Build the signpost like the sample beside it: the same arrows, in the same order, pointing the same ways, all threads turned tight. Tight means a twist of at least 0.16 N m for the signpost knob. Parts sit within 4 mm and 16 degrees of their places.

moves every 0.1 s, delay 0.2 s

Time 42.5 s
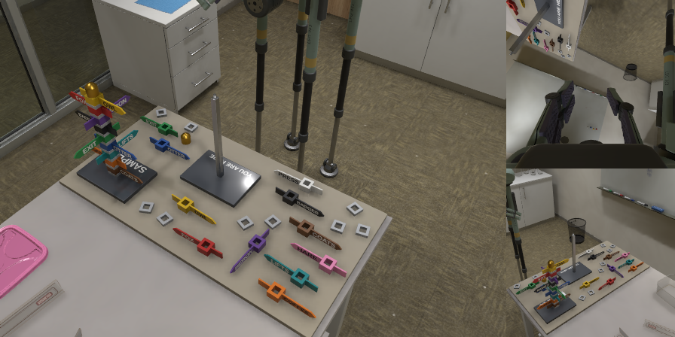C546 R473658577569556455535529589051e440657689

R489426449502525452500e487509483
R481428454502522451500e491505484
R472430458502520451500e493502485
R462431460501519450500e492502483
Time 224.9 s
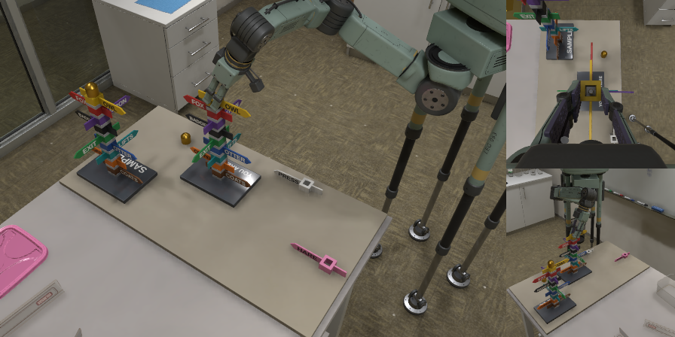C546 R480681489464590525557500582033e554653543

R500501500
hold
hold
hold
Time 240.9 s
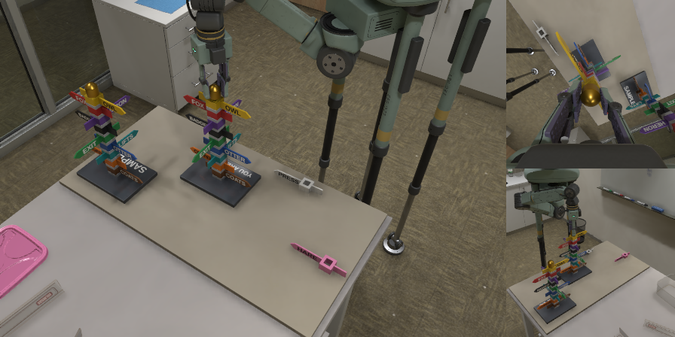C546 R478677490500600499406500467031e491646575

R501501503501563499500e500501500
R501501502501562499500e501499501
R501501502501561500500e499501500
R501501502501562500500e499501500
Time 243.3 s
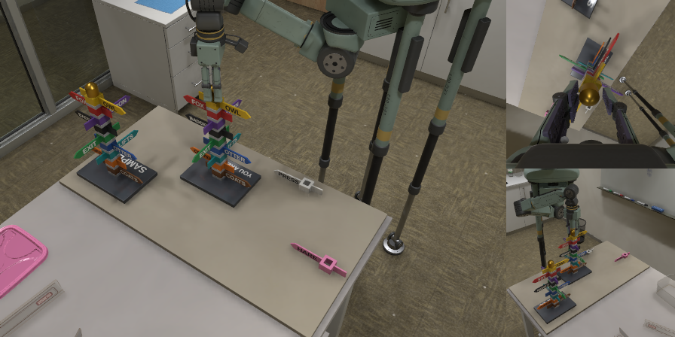C546 R478677491501600499500501600041e486654573

R500500500500438500500e500500499
R500500500500437500500e500499499
R500500500500437500500e501497500
R500501500500436500500e499501499
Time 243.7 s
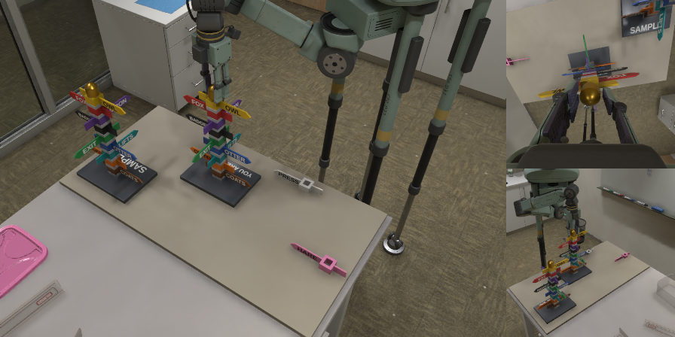C546 R478677491500600500422500563041e486654573

R500500500500437501500e499502499
R500500500500438501500e501498500
R500500500500437500500e502497501
R500500500500436500500e501498500
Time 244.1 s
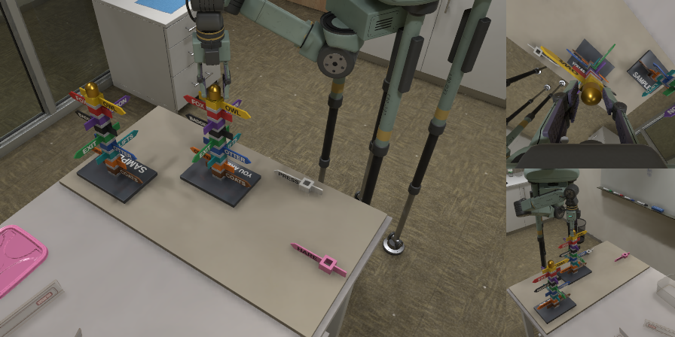C546 R478677491500600500402500479041e485654573

R500500500500438500500e500501500
R500500500500438500500e499502499
R500500500500437500500e500500500
R500500500500436500500e500499500
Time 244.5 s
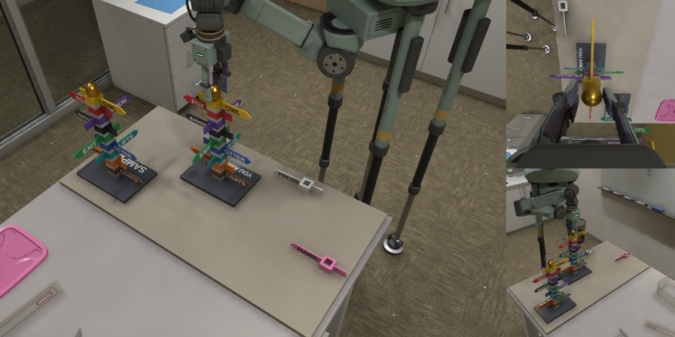C546 R478677491500600500454500411041e486654573

R500500500500436500500e499502500
R500500500500437500500e500500500
R500500500500442500483e498504499
R500500500500462500500
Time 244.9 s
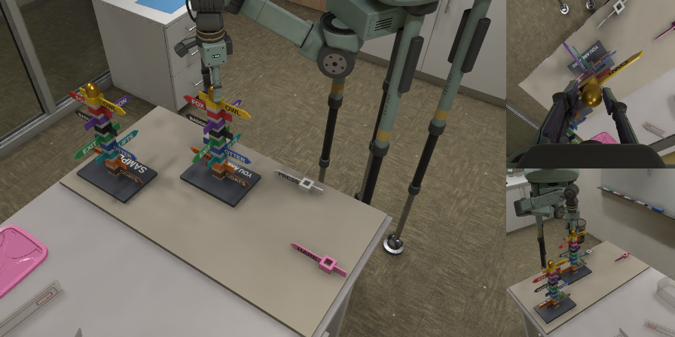C546 R478677491500600500540500409041e486654573

hold
R500500500500497500500
hold
hold
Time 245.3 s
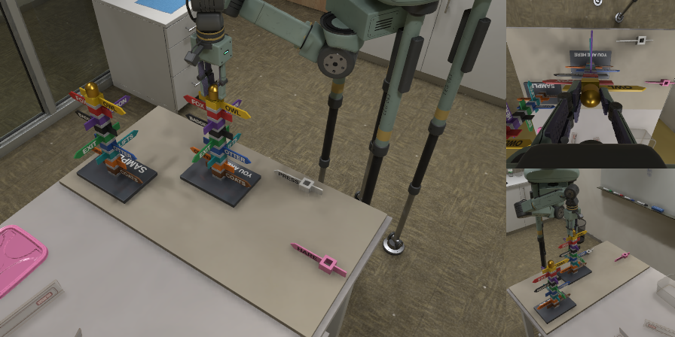C546 R478677491500600500583500444031e485656572

hold
R499500500500500500490
hold
hold
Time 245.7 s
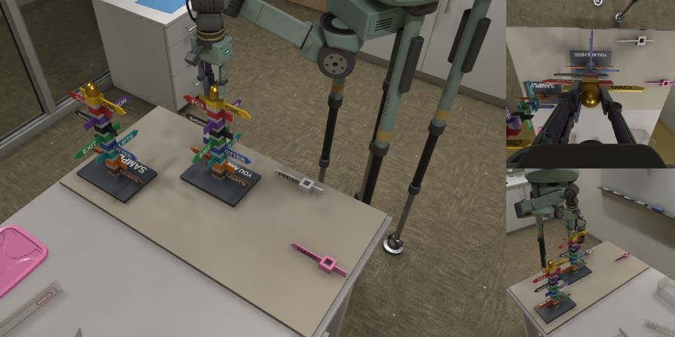C546 R478677491500600500583500444030e485656572

hold
hold
R499500500500525500500e506489506
R499500500500550500500
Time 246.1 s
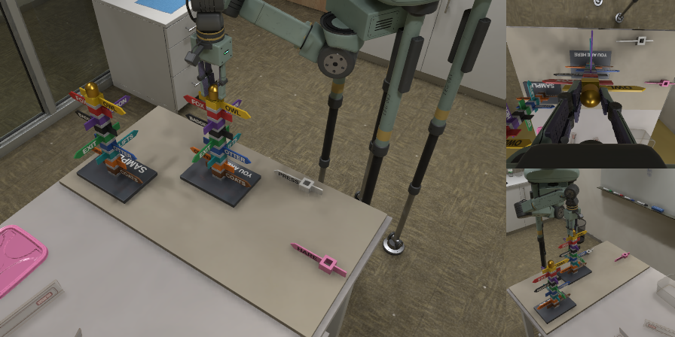C546 R478677491500600500583500444030e485656572

R499500501500562501500e516474510
R499500501500563500500
R499500501500564500500e511484506
R499500501501564500500e504494502
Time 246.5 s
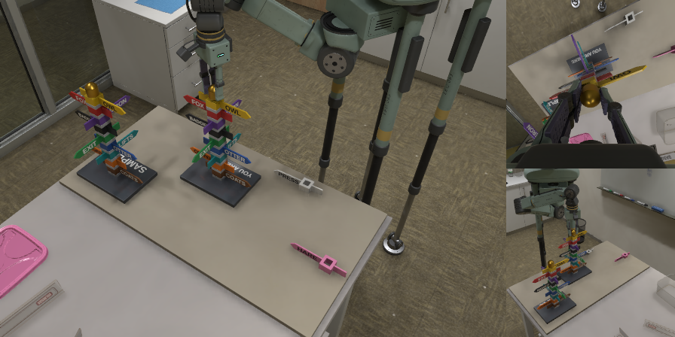C546 R478677491500600500553500415030e488650574

R499500502501564500500e503496501
R499500502501565500500e501498501
R499500502501564500500e500500500
R499500503501564500500e500500500
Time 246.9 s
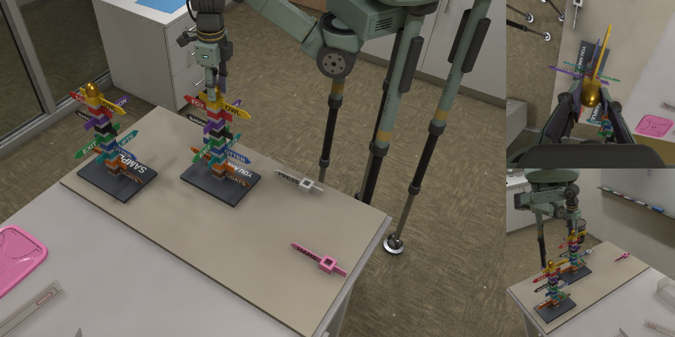C546 R478677491500600499468499405030e491646576

R500500503501564499500e501499501
R500500503501565499500e500500501
R500500503501564499500e500500501
R501500503501563499500e501499501
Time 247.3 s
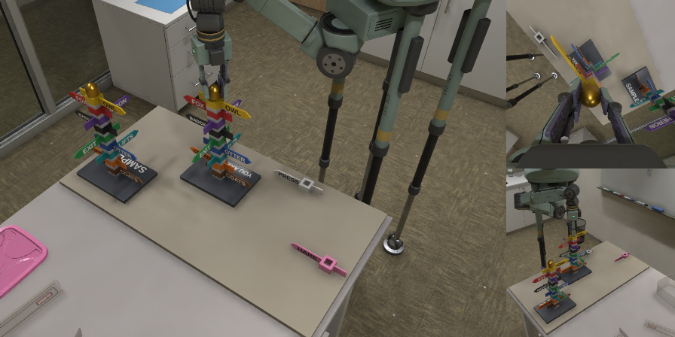C546 R478677490499600499403499475030e491645576

R501500503500563499500e500501501
R501500503500563499500e497505500
R501500502500563498500e497504499
R501500502500563498500e500500501
